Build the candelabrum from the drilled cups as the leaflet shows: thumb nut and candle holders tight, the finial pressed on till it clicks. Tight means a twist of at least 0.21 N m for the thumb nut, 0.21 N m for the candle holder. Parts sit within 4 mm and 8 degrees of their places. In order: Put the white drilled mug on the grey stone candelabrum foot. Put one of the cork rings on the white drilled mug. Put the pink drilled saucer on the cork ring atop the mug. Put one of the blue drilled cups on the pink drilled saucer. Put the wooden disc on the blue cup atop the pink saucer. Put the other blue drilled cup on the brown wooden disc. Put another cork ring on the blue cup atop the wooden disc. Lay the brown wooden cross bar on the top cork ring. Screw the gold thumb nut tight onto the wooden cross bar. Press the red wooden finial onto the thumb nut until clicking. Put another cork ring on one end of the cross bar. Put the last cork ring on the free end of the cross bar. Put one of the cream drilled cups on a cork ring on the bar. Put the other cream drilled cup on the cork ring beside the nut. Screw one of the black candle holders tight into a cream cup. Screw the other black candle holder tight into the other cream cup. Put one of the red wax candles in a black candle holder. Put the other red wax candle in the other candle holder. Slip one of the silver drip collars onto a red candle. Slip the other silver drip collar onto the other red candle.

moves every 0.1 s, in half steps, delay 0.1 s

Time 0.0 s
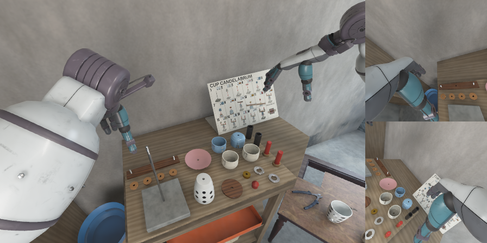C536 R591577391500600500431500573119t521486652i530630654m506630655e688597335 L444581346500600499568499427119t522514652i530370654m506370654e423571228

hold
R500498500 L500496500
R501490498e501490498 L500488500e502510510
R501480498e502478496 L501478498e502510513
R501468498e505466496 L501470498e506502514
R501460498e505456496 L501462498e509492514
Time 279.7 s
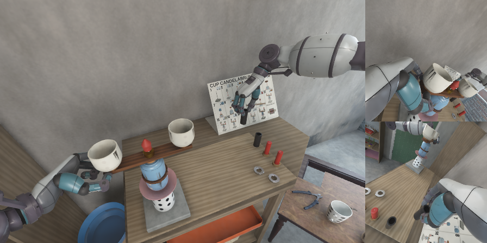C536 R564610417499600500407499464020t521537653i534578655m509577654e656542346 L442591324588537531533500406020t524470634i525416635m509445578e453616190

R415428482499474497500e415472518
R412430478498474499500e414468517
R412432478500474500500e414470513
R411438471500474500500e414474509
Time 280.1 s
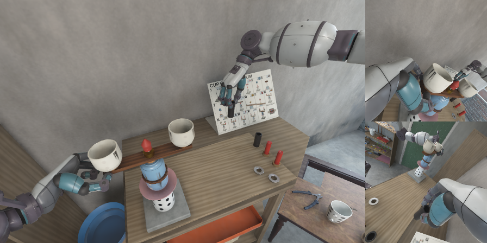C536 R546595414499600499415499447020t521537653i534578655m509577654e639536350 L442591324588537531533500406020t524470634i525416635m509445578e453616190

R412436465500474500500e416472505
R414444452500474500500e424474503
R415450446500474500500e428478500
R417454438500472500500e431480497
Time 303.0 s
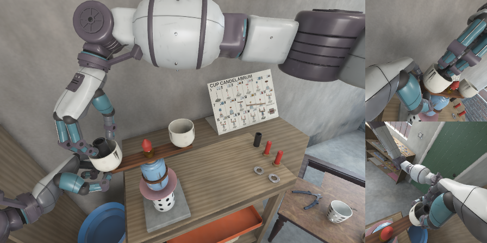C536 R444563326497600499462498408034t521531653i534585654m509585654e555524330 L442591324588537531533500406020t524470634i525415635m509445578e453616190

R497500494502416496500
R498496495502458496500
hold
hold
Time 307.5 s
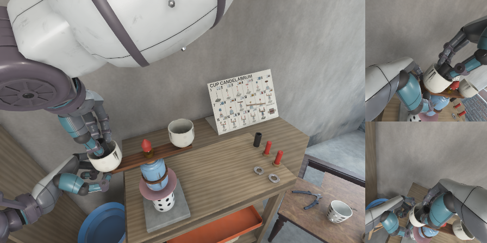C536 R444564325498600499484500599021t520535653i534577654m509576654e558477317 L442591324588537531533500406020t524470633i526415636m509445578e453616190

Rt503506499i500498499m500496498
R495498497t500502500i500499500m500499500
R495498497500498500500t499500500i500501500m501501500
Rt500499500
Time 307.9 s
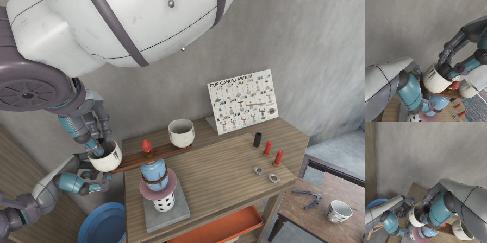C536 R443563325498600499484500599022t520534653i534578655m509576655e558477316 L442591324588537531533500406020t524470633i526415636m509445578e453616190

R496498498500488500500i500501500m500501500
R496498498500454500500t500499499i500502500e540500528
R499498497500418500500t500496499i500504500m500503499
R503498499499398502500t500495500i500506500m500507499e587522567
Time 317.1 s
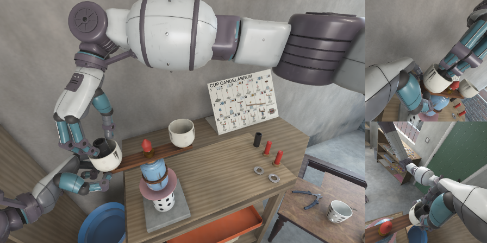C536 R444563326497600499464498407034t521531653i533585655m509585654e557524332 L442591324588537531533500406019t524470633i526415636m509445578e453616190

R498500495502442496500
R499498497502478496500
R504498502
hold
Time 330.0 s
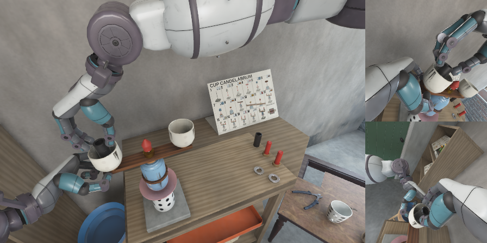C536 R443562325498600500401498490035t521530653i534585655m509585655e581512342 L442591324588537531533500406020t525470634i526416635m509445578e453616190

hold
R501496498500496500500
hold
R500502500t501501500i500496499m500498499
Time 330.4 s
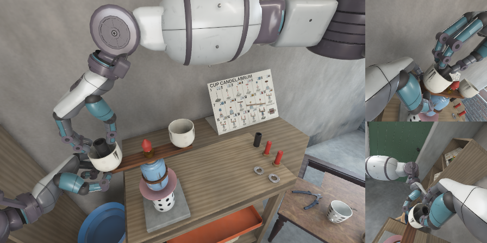C536 R443562325498600499403497476035t521530653i534585655m509585655e581516343 L442591324588537531533500406020t525470634i526415635m509445578e453616190

R501504503t501505500i500493499m500494499
R504504502i500494500m500495500
R504502502500502500500t500499500i500496500m500496500
Ri500496500m500496500
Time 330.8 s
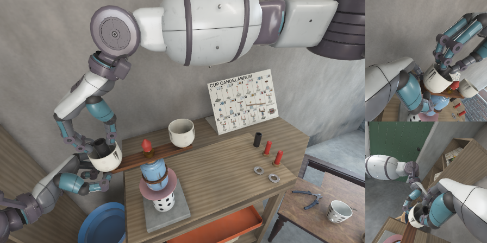C536 R443563325498600499403498476026t522533653i534579655m509580654e581516343 L442591324588537531533500406020t525470634i526416635m509445578e453616190

Ri500495500m500495500
R500502500500502500500i499500500
Rm500496500
Rm500495500
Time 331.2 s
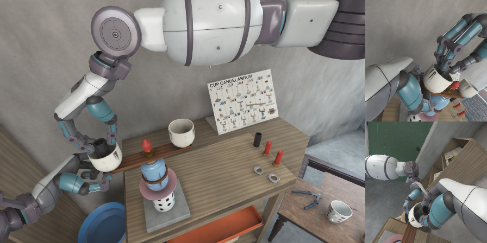C536 R443563325498600499403498478026t521530653i534577655m509576654e581516343 L442591324588537531533500406020t525470634i526416635m509445578e453616190

Rt501512498i499492498m500495498
R500500500498506499500t502524494i499486496m499490495
R501500498498522499500t503532489i498482494m499486492
R503498499500542500500t503530490
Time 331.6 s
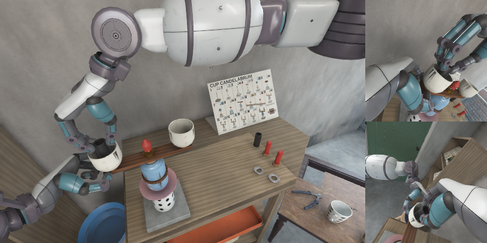C536 R443563325498600499402498479021t521534653i533576654m509574654e581516343 L442591324588537531533500406020t525470634i526416635m509445578e453616190

R503498499500554500500t504527491i497485495m499487494
R501498498500560500500t506529490i497484494m499485493
R500500500500562500500m499484493e494444486
R500500500500562500500t508529490
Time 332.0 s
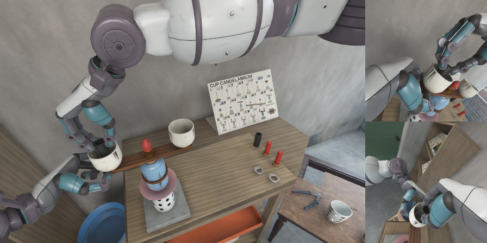C536 R443564325498600499402499518018t518536652i534574654m509575654e582505341 L442591324588537531533500406020t525470634i526415635m509445578e453616190

R502500501500562500500
R501500498500562500500e470456475
R501500498501564498500t511529491
R501500498501564498500
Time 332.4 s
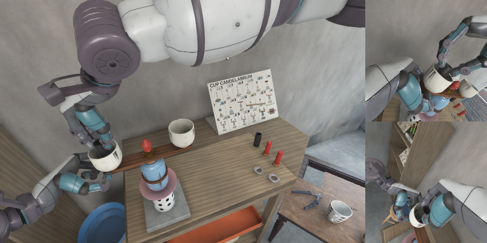C536 R443564325498600498415499553018t516536652i534573654m509575654e579499338 L442591324588537531533500406020t525470634i526416635m509445578e453616190

R501500498501564498500e452472467
R500500500501560498500t514529491i496485495
R500500500501540498500t516529490m499483492
hold
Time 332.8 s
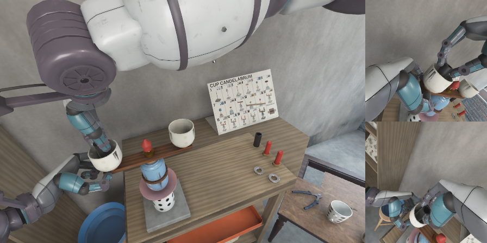C536 R443564325498600499448500585017t513537652i535572654m509575654e569493332 L442591324588537531533500406020t525470634i526415636m509445578e453616190

R503500499t519529490
hold
Rt515522494i497489496m499487494
Rt505508499i499496499m500495499
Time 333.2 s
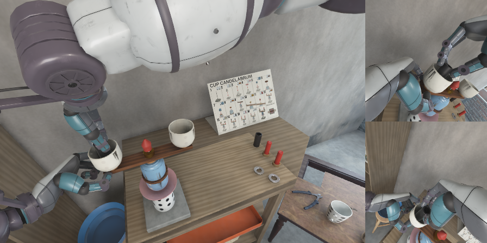C536 R443564325498600499450499587017t513537652i535573654m509575654e569493332 L442591324588537531533500406020t525470634i526415636m509445578e453616190

R503500499498504499500t499500500i500501500m500501500
Rt500499500
hold
Rt501499500i499500500m500501500
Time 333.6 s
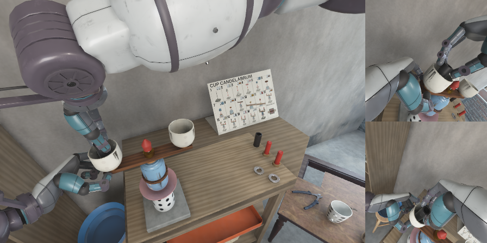C536 R443564325498600499451500587021t512535652i535575655m509577655e569493332 L442591324588537531533500406020t525470634i526416635m509445578e453616190

R501498498t501497500i499502500m500503500
R501484498t504493500i500508499m500508499
R504468502t507491501i500514499m500511500e506478494
R514454516500496500500t507494501i499513499
R531454535502490501500t505498501i499506500m500504500
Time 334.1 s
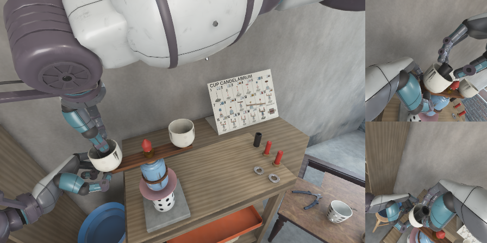C536 R444560326498600499451500587038t517527652i535586654m509586654e571490331 L442591324588537531533500406020t525470634i526416636m509445578e453616190

R555484559500484500500t503501501i499500501
R571516574500480500500e591520546
R577536584498478499500e599530548
R576536583500478500500e602530543 Lt500490496i501511496
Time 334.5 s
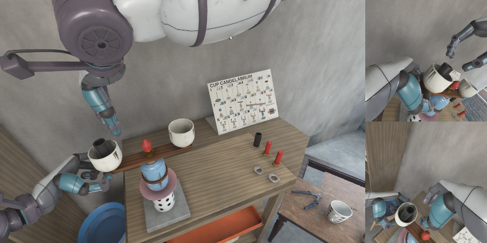C536 R453557335498600499443500582041t521527653i534589655m509588654e582491337 L442591323588537531533500406020t525470634i526416635m509445578e453616190

R577536582500478500500e599536539
R578536580500478500500e600538533
R577536582498478499500e594540527
R577534582500478500500e592538522
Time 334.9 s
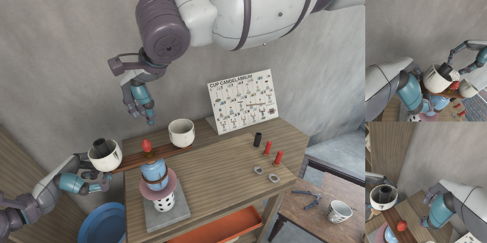C536 R471565354499600499429499571040t521527653i534588655m509588654e608500346 L442591324588537531533500406020t524470633i525415635m509445578e453616190

R575538581500478500500e590540518
R575538581500478500500e586540514
R577534582500478500500e579536508
R579536581498478499500e577536505
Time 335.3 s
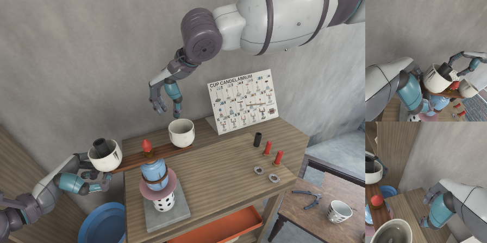C536 R485572368499600499420499560040t521527653i534588655m509588654e621506348 L442591324588537531533500406020t524470633i525415636m509445578e453616190

R582538575498478499500e576540502
R586538568500478500500e577544500
R592540561500478500500e579540497
R596540553500478500500e576536493
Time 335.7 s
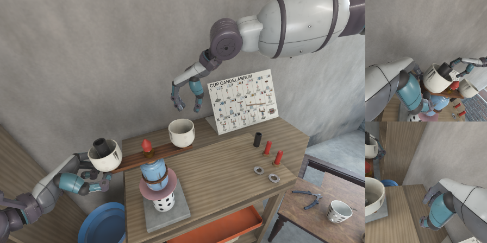C536 R502579383499600499412500547040t521527653i534588655m509588654e637514349 L442591324588537531533500406020t524470633i525415636m509445578e453616190

R600540546500478500500e578536489
R602540538500478500500e577538487
R606544531498478499500e577536482
R606538527500478500500
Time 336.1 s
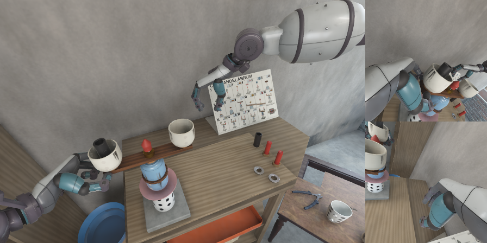C536 R525589393499600500405499530040t521527653i534588655m509588654e657523346 L442591324588537531533500406020t525470633i525415635m509445578e453616190

R607538525500478500500
R608544523498476499500
R607540525498476499500e557526478
R607540525499478497500
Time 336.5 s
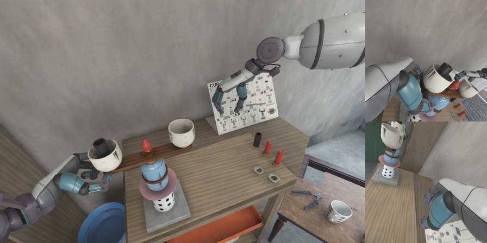C536 R544596398499600500401499516040t521527653i534588655m509588654e668529342 L442591324588537531533500406020t524470633i525415636m509445578e453616190

R605540524499478497500
R607542525499478497500
R605544524498478499500
R599550523500480500500e529516484
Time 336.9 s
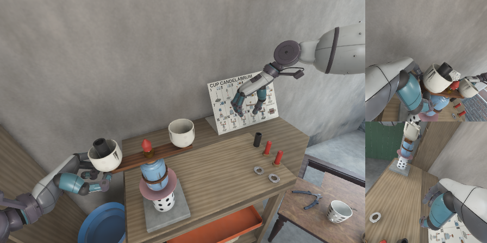C536 R566604402499600500400499500040t521527653i534588655m509588654e678534337 L442591324588537531533500406020t524470633i525415636m509445578e453616190

R572570518500484500500e514516491
R544586512499488497500
R519582503499494497500
R505556503
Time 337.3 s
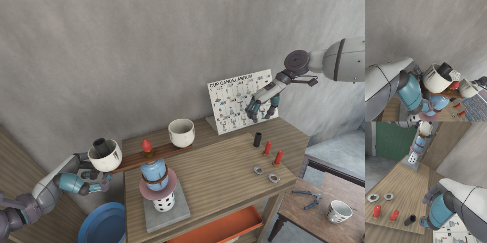C536 R582620406499600499401499488040t521527653i534588655m509588654e681540335 L442591323588537531533500406020t524470633i525415636m509445578e453616190

R500526500
hold
R498500499
hold
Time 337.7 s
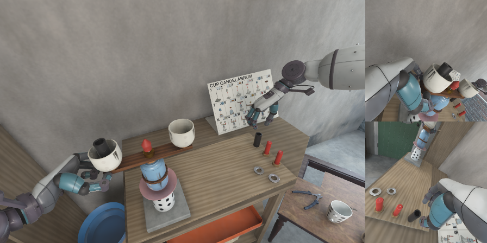C536 R582625406499600500401499488040t521527653i534588655m509588654e681541335 L442591324588537531533500406020t524470633i525415636m509445578e453616190

R498502499
R500512496
R499524493
R500540491
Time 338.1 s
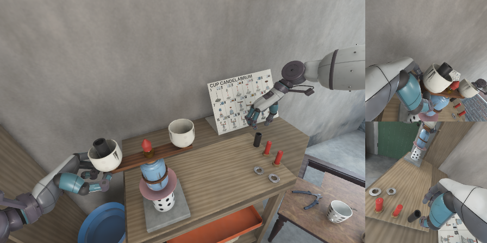C536 R582625406499600500401499488040t521527653i534588655m509588654e681541335 L442591324588537531533500406020t524470633i525415636m509445578e453616190

R498550490500498500500
R500554491e491512504
R499546497
R502532501
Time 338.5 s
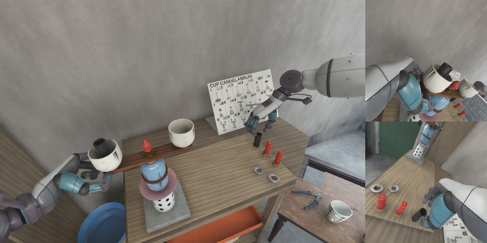C536 R582635404500600499401499487040t521527653i534588655m509588654e679544336 L442591324588537531533500406020t524470633i525415636m509445578e453616190

R500520500
R500508500
hold
R500500500
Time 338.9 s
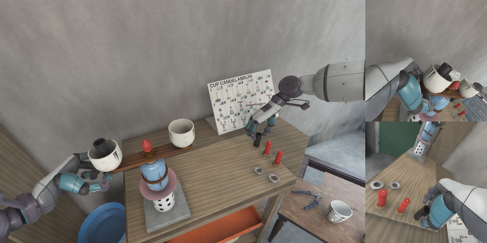C536 R582640404500600500401500487040t521527653i534588655m509588654e678546336 L442591324588537531533500406020t524470633i525415636m509445578e453616190

hold
hold
hold
R502500501
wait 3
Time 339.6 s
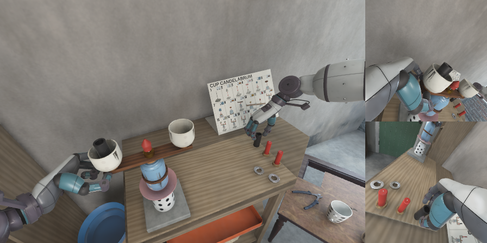C536 R582640404500600500401499487040t521527653i534588655m509588654e679546336 L442591324588537531533500406020t524470633i525415636m509445578e453616190

Rt500505500i500496500m500497500
R500500500500502500500t500506500i500494500m500496500
Rt500506500
R500500500500500500500t500505500i500494500m500496501
Rt500505500i500494500m500496500
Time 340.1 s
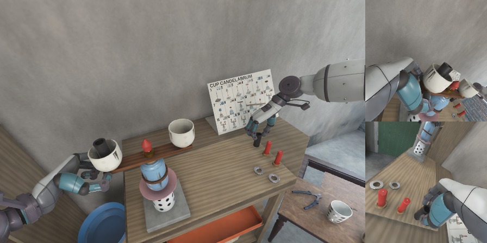C536 R582640404500600500401500488030t521533653i534582655m509584654e679546336 L442591324588537531533500406020t524470633i525415636m509445578e453616190

Rt500504500i500494500m500495500
Rt500500499i500497500m500494500
Ri500500499
Rt501500500m500498500
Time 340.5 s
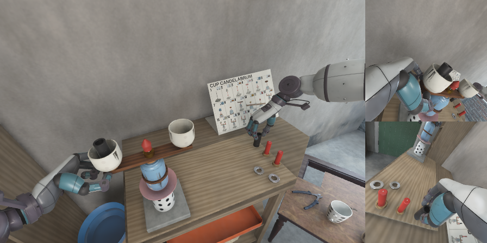C536 R582640404500600500401499487023t521535653i534578655m509579655e679546336 L442591324588537531533500406020t524470633i525415636m509445578e453616190

Rt501508499i499496499m500500499
Rt501513498i499493499m500498498
R500498500t500511497
R500488500t501510497m500496498
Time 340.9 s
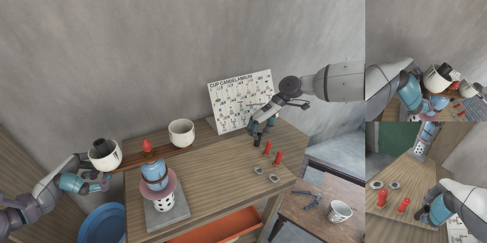C536 R582640404500600500401499487021t521537653i534578655m509579654e679546336 L442591324588537531533500406020t524470633i525415636m509445578e453616190

R500476500i499493498
R500468500t502510498
R500470500t502511498m500496499
R500482500i499493498
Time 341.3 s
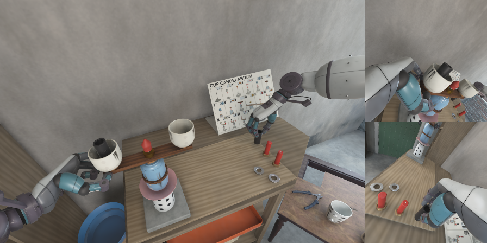C536 R582634404499600500401499487021t521537653i534577655m509578654e680544335 L442591324588537531533500406020t524470633i525415636m509445578e453616190

hold
Rt502512497m500495498
Ri499492498
R496498498
